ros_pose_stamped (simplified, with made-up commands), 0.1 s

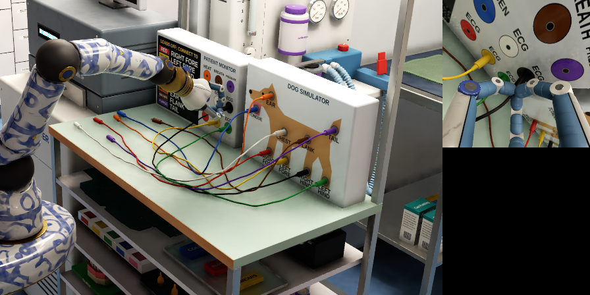R 641 -74 117, 82 1 -58, 29 -87 40, 1, tips 0 -9 133, 5 3 129, -8 5 133. Base. Camera -542 -1580 842, 57 72 -40, 80 -60 5
pose: {position: {x: 0.6414, y: -0.0742, z: 0.1169}, orientation: {x: 0.858, y: 0.231, z: 0.444, w: 0.116}}
gripper: {position: 0.0007}
thumb: {thumb_x: 0.0000, thumb_y: -0.0094, thumb_z: 0.1328}
index: {index_x: 0.0049, index_y: 0.0028, index_z: 0.1294}
middle: {middle_x: -0.0083, middle_y: 0.0054, middle_z: 0.1333}
base: {forward: 0.0000, left: 0.0000, turn_left: 0.000}

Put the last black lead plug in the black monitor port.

pose: {position: {x: 0.6486, y: -0.0741, z: 0.1159}, orientation: {x: 0.857, y: 0.232, z: 0.446, w: 0.115}}
gripper: {position: 0.0000}
thumb: {thumb_x: 0.0000, thumb_y: 0.0018, thumb_z: 0.1251}
index: {index_x: -0.0037, index_y: -0.0020, index_z: 0.1229}
middle: {middle_x: 0.0061, middle_y: -0.0043, middle_z: 0.1214}
